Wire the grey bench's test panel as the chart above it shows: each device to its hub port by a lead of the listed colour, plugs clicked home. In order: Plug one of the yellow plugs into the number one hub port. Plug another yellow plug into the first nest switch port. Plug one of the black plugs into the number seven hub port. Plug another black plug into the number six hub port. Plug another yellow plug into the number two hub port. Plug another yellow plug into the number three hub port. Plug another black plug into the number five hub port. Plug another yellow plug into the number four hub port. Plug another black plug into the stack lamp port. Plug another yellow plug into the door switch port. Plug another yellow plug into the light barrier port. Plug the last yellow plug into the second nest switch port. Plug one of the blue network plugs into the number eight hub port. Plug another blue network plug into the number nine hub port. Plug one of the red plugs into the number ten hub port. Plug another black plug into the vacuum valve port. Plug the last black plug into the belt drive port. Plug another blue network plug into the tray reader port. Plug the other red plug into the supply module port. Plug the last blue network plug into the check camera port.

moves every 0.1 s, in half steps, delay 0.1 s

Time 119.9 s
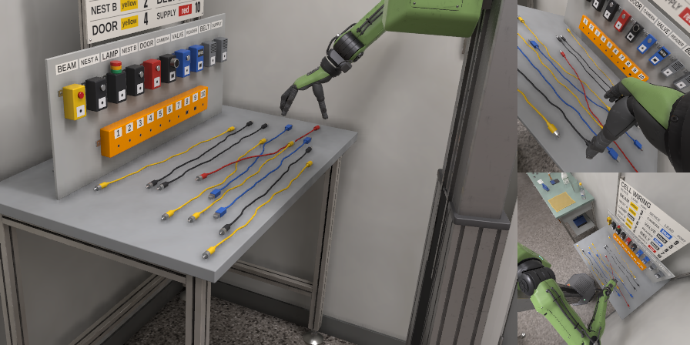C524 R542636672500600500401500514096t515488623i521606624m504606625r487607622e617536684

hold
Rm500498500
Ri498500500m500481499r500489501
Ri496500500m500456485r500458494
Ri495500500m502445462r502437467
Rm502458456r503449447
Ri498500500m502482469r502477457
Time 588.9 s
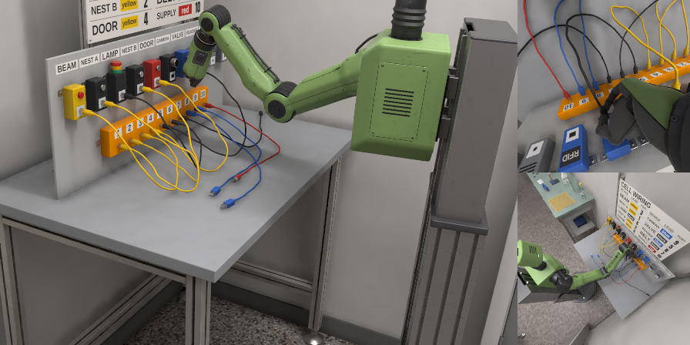C524 R459616696469540586481586453002t519536605i519560608m506545563r490544555e525621649

R486498508t500517491i503481488
R491498507
R495500502
hold
R498498499
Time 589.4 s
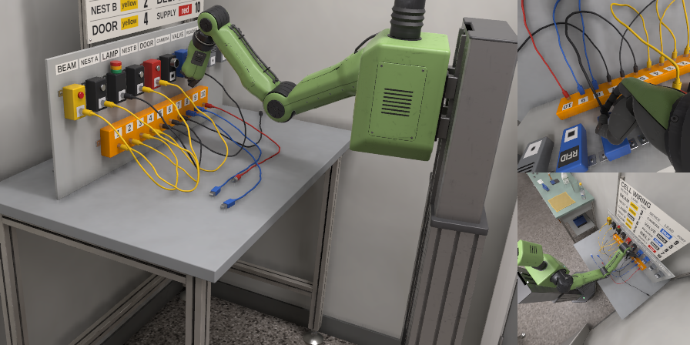C524 R458616696468540586481586453002t519536606i518560608m506545563r490544555e525621649

hold
R499498502
hold
Ri504481486
R502496501504498501500
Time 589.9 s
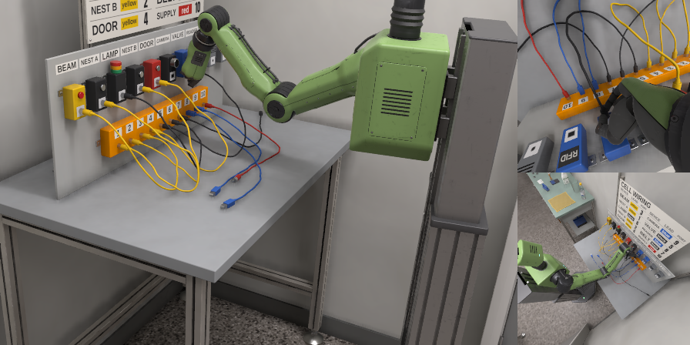C524 R458616696468540586481586453002t519536606i518560608m506545563r490544555e525621649

R500496500504496501500
R497498503t499512494i503484489
R494496504
R492496505t499514492i503482487
R487496506t500516491i504481486
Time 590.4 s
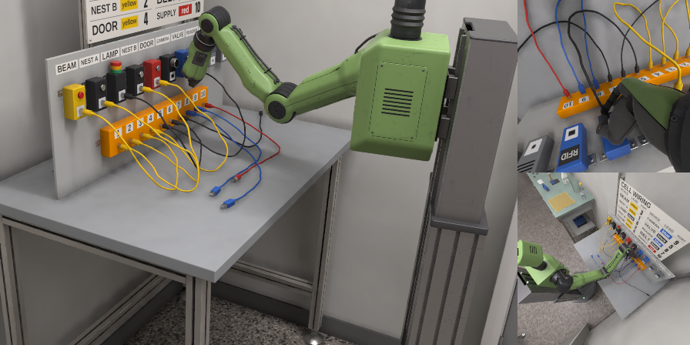C524 R459616696467539586482587454002t518536606i518560608m506545563r490544555e525622649

R485494507
R485496505
hold
R488498504
R491498501
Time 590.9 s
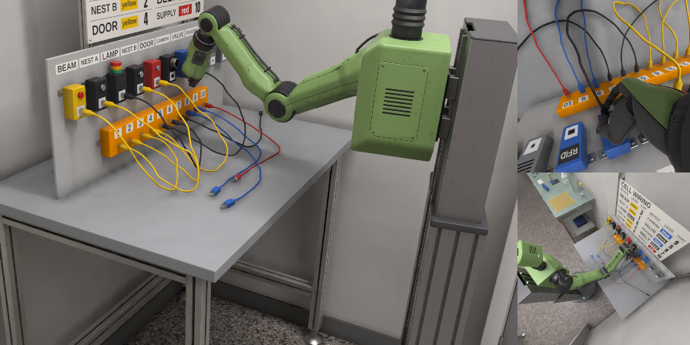C524 R458616696467539586481587454001t518537605i520560608m506545563r490544555e525621649

R494500500
hold
hold
Rt500512494i502485490
Rt500504498i500494497
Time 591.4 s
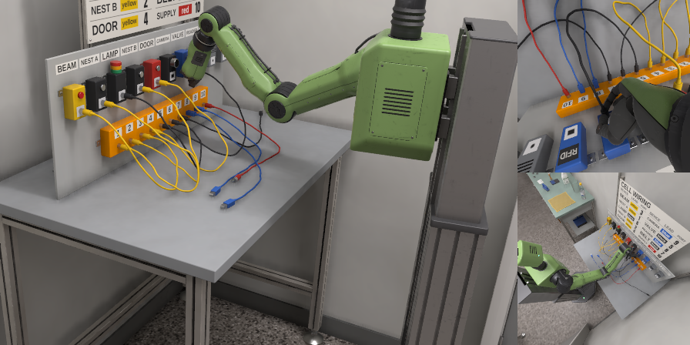C524 R458616696467538586481587454001t518536605i519560608m506545563r490544555e525622649

Rt500499500i501500500
Rt500498500i501502500
hold
R499500502i500501500
R503498499
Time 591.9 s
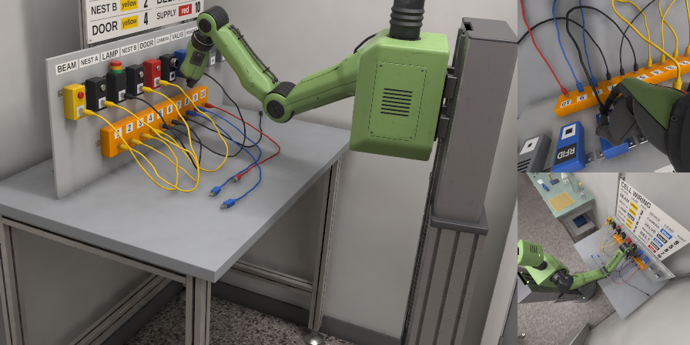C524 R457616696466538586481587454005t518534605i519563608m506545563r490544555e525621649

R509494488
R515490478497500501500
R524486464499502504500
R532486459499502508500t500499500m500499502r500499502
R542488460502508518500i499500500m500499505r500498506
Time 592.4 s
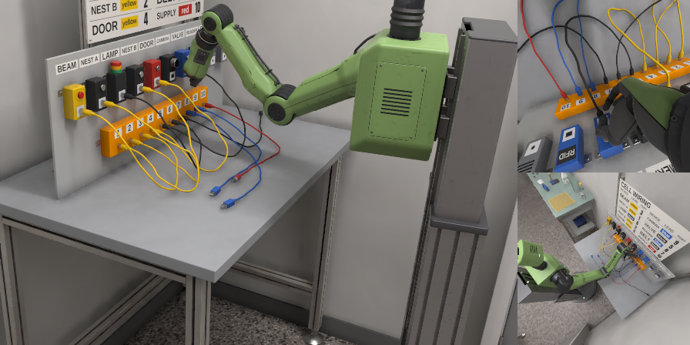C524 R462613690466538586478586454005t518534605i519563608m506545563r490544556e526624647

R553492466504516529500t499495502i498503500m500500506r500497506
R573492480506524536500m500500506r500498507
R594490494508530537500t499496501m500500506r500499505
R605494522510534531500m500499505
R607506546511538523500t500499499r500500502
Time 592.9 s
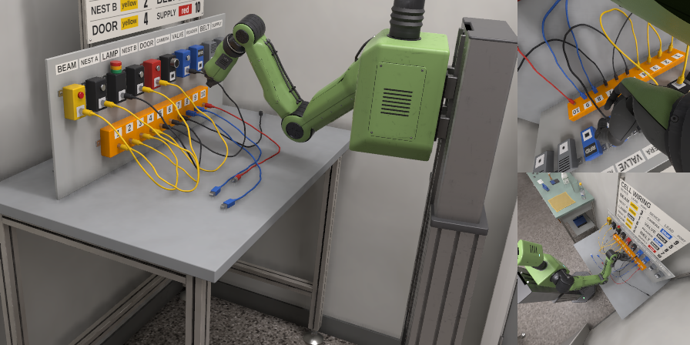C524 R482610686476523594446577467011t517529607i517566608m506544573r490541565e543636652

R602522565515536512500
R597538572518532502500
R592552574520526492500
R588558573520520486500
R584564572520516480500
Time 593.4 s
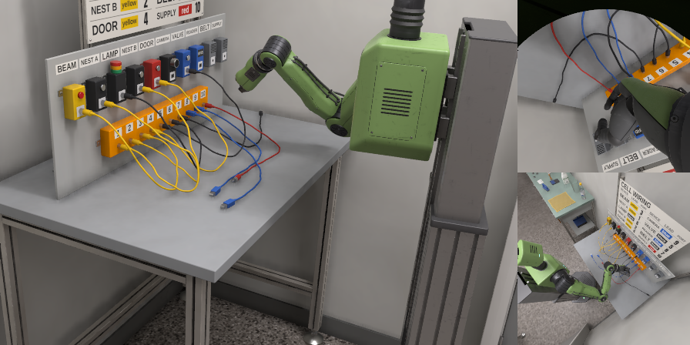C524 R508620704501507600440580495011t517529606i517566608m506543574r490541566e577633669

R584568572521512478500
R582570571520508473500
R581570568517504470500
R576568560515500471500
R568562553512498473500
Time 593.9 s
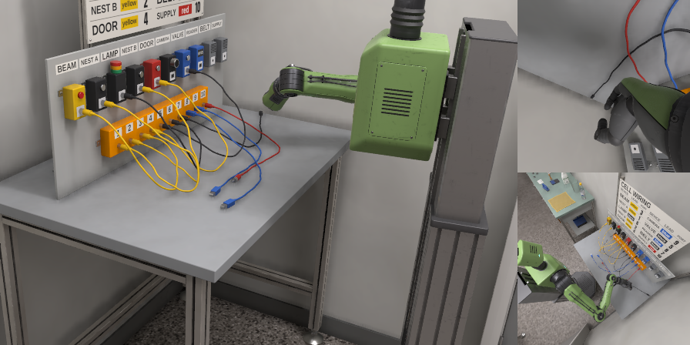C524 R529636722506490599460591512011t517529606i517566608m506543574r490541566e604612680

R558552545509498476500
R546542536505498481500
R533532525503498486500
R522522517502498490500
R510512508
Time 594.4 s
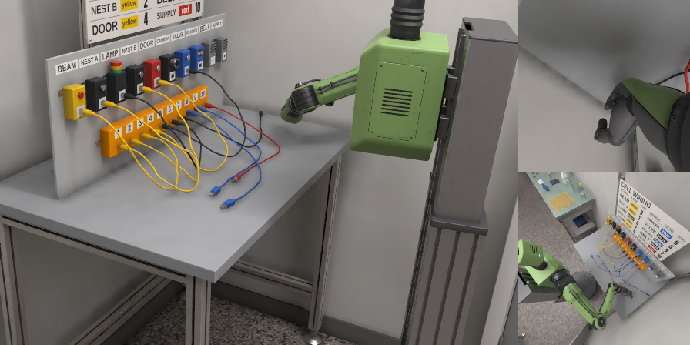C524 R540646730501484599474595516011t517529606i517566608m506543574r490541566e608598684

R504504501
hold
hold
hold
R500490500e501496498
R500474500e501478498
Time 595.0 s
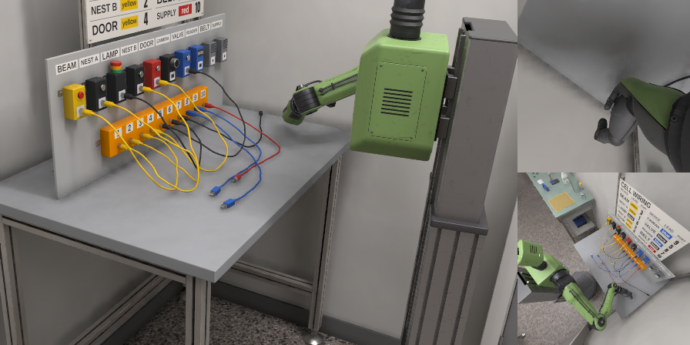C524 R541646731501484599475596516011t517529606i517566608m506543574r490541566e608598684

R500456500e500460500
R501446498e499450502
R501446498e497448501
R502452501e500452500
R502466501e501464498
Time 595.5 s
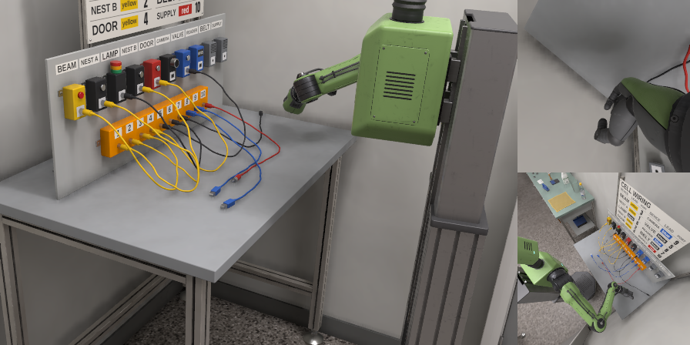C524 R541635731501483599475595516011t517529606i517566608m506543574r490541566e608586684

hold
hold
hold
hold
hold
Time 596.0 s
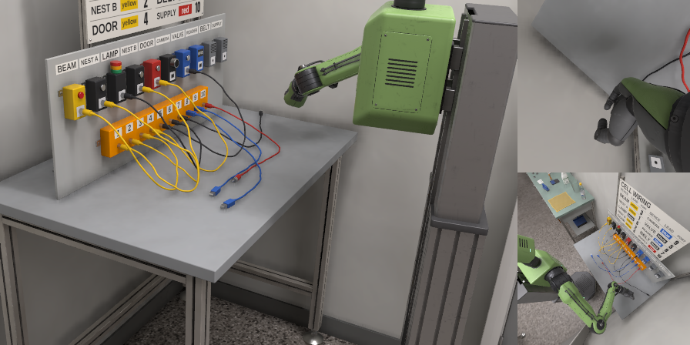C524 R541632731501484599475596516011t517529606i517566608m506543574r490541566e608584684

B500500501
B500500510
B500500527
R496498499 B500500546
B500500560
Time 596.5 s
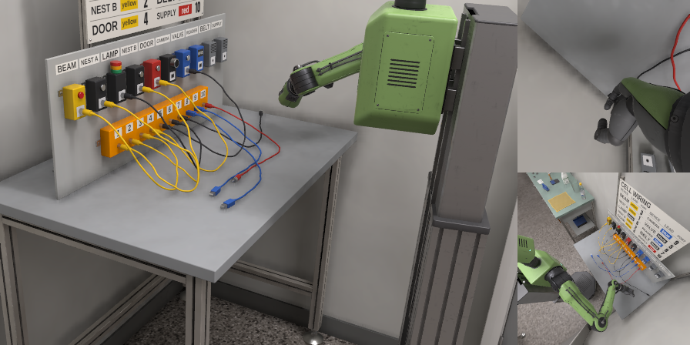C524 R530631727495484599474595514011t517529606i517566608m506543574r490541566e599584685

B500500568
R498500499 B500500569
B500500564
B500500554
B500500539
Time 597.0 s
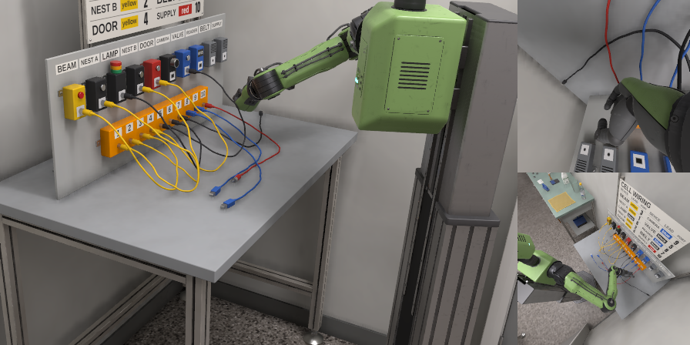C524 R493631709472484595472596508011t517529606i517566608m506543574r490541566e571585684

B500500520
R504500501
hold
hold
hold
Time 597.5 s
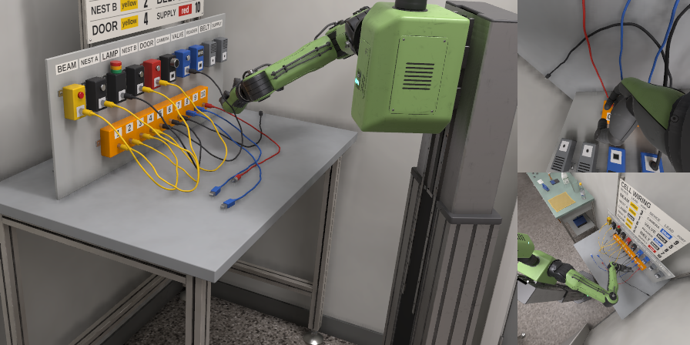C524 R488631706469484594471595507011t517529606i517566608m506543574r490541566e566584683

hold
R509504510503502499500
R521508523506506496500
R532514540508508495500
R541522551508510496500
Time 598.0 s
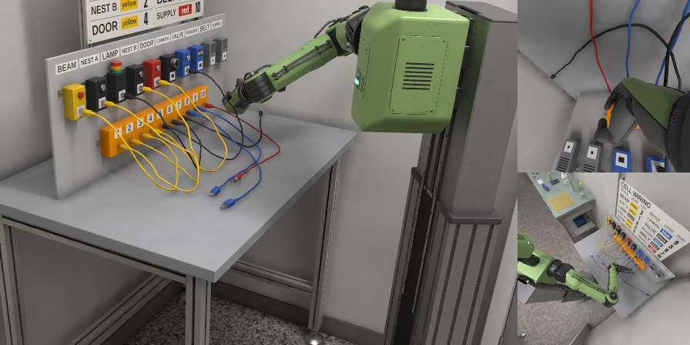C524 R493633712473481594474596512011t517529606i517566608m506543574r490541566e566581684

R546528572508514501500
R547532588504516506500
R540536600496518518500
R528536602486518531500
R516532595478516541500
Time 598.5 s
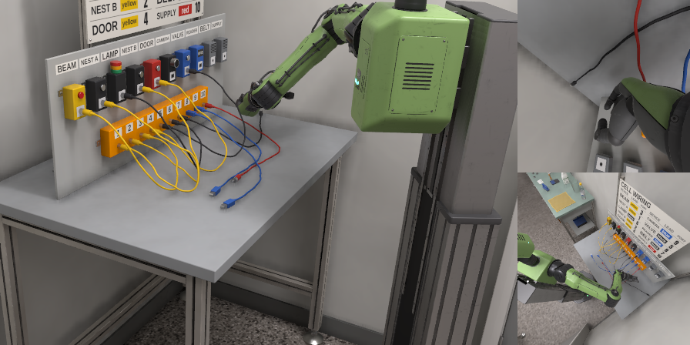C524 R504642735490480597461591515011t517529606i517566608m506543574r490541566e563573685

R506528583474516546500
R499524572470516546500
R498522563467514548500
R496520556466512547500
R496520550464512544500
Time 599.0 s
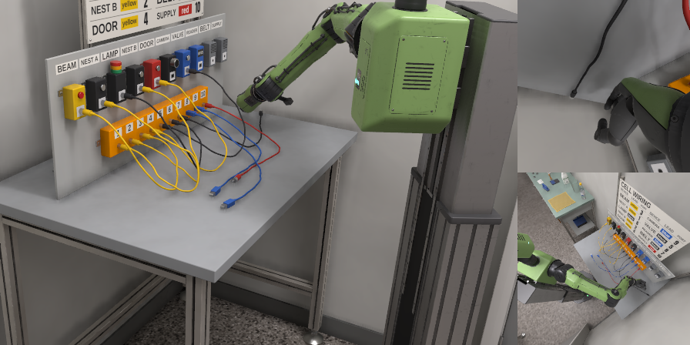C524 R504648753506506600428570500011t517529606i517566608m506543574r490541566e562572685

R500520545463514542500
R504518542461514541500
R505518538459512540500
R507518533458512538500
R512516526456512537500
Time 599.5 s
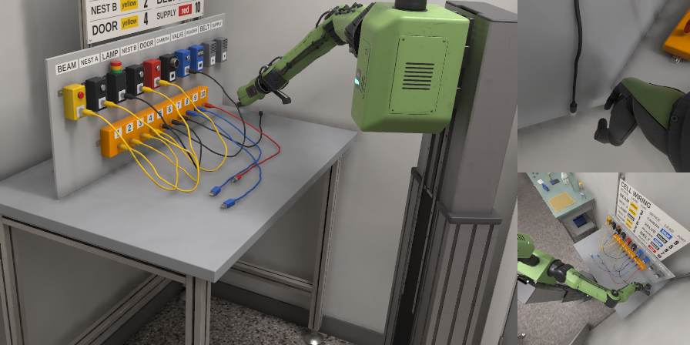C524 R506654762509539592409541492011t517529606i517566608m506543574r490541566e565575685

R518516520457512535500
R522516515460512534500
R523512508464512529500
R520510503468510524500
R519508501473508520500
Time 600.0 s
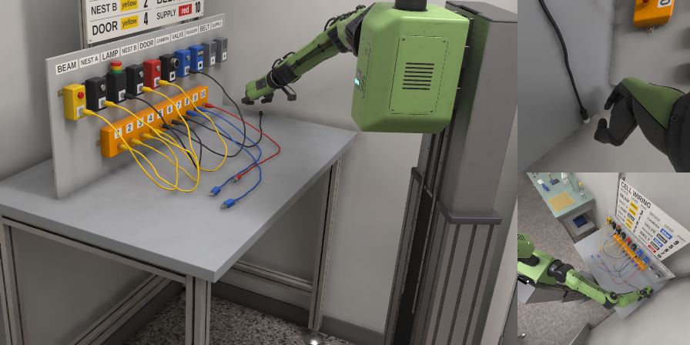C524 R511659764503569572401511493011t517529606i517566608m506543574r490541566e568580684

R515506499482506515500
R511502500488504508500
R504502500494502504500
hold
hold
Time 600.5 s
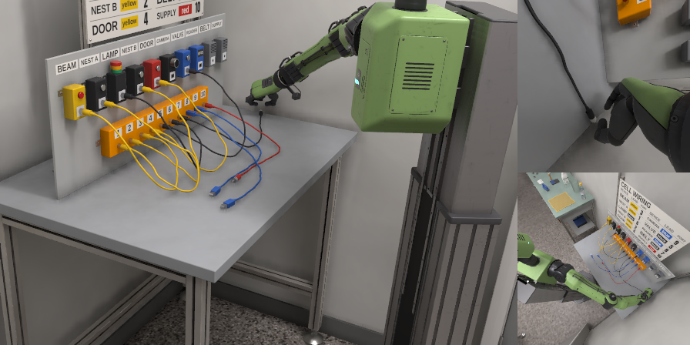C524 R513660764499576565400503495011t517529606i517566608m506543574r490541566e569582684

hold
R500498500500500500500
R500500500t500501500
R500506500504502501500t500503499i500496498
R502516501505504504500t500502500i500498500
R501522498506504507500t501504499i501496499r500500499
R501526498506504507500t500499501i500500501r500500501
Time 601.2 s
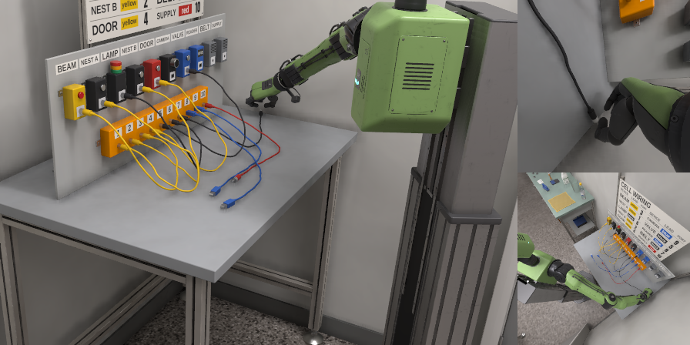C524 R513663764499574567400500498007t518531606i518563607m506543574r490541566e570586683

R500528500506504507500t500499500
R500528500504502506500t500498501r500500501
R500524500503502503500
R498516499503502503500
R500508500
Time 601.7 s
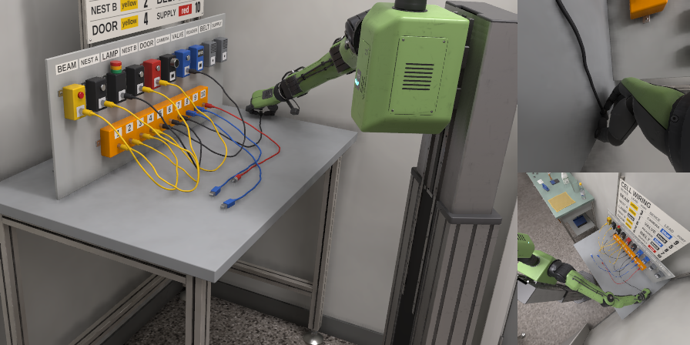C524 R513669764497572570400496500008t517530606i518563608m506543574r490540566e570595680

R501506498
hold
Rt501504501i500496500
Ri501495500
hold
Rt501503500i501495500
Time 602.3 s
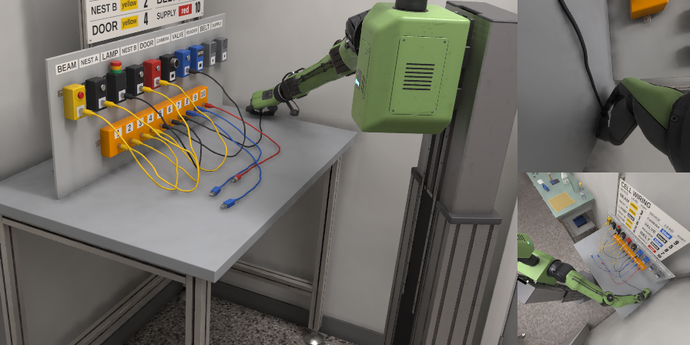C524 R513669764497571570400496500004t516533606i518561608m506543574r490540566e570595680

Rt501498500i500499500
Rt502505497i501493496m500500499r500500498
Rt502512493i502487492m500500497r500500497
Rt503517490i504483489r500500497
Rm500500497r500500497
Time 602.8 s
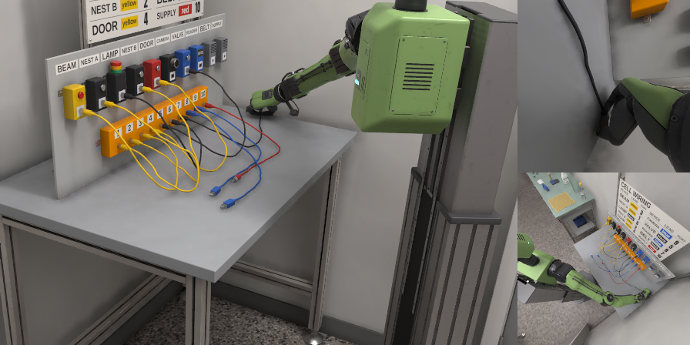C524 R513669764497571570400496500002t517534605i518559607m507544571r490541564e570596680

Rt503518490i504482489m500500497r500500497
Rm500500497r500500497
Rm500500497r500500497
hold
Rm500500497r500501497
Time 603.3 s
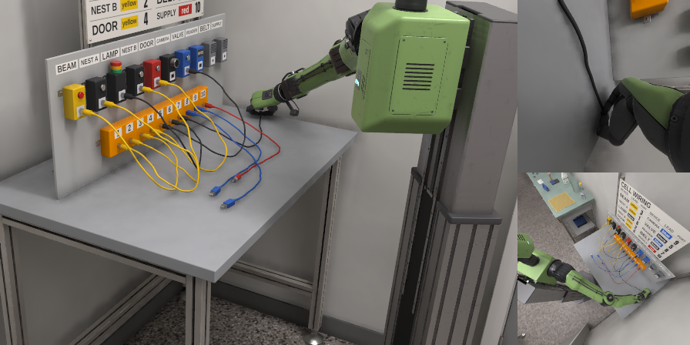C524 R513669764497571570400496500002t517535606i518559608m507544567r490541559e570596680

R502498501499500497500
R502490501500498496500m500500497r500501498
R502482501498498493500t503516491i504484490m500501498r500501498
R501474498499498491500t502511494i503488493m500501498
R499470497500500487500t501507496i502491496m500501498r500501498
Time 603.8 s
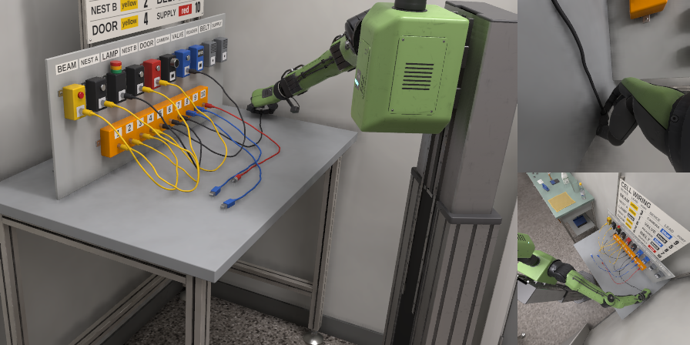C524 R513665764500572569400501499002t518534606i520558608m507545563r490542556e571590682

R495472496504502484500m500501499r500501499
R491478497511504483500
R489482496517506483500i500492495
R488482493521506482500t501508496r500500501
R488482487525506484500t501509496i501491495
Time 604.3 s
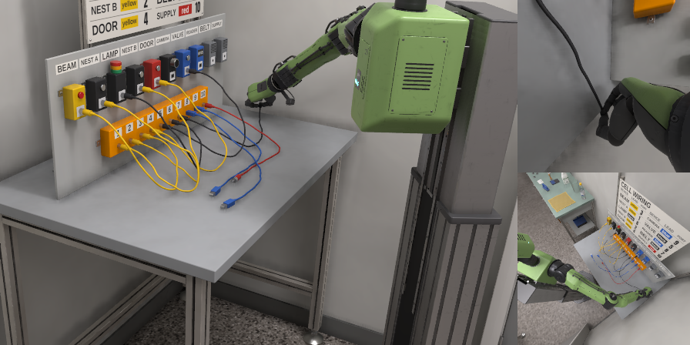C524 R512660764512563576401515504003t517534606i518558608m507545562r490543555e568579685

R486482480528506483500
R487482472530506481500t501508496i502492495
R489480462530504481500t501510495i502490494
R491478454531504479500t501509495i502491495
R494476447531504479500t501510495i502490494
